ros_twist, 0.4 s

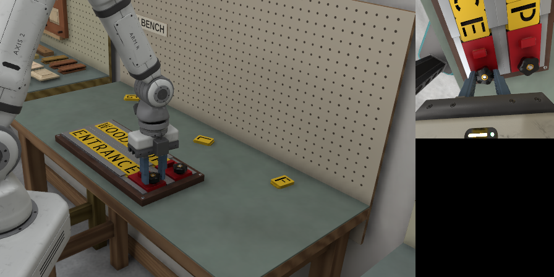R 288 -279 49, 0 0 -100, 64 -77 0, 34. Base. Camera -721 -470 651, 90 6 -43, 9 -99 6

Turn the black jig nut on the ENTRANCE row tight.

twist: {linear: {x: 0.000, y: 0.000, z: 0.000}, angular: {x: 0.01, y: -0.01, z: -2.24}}
gripper: {position: 0.026}
cmd_vel: {linear: {x: 0.000, y: 0.000}, angular: {z: 0.000}}
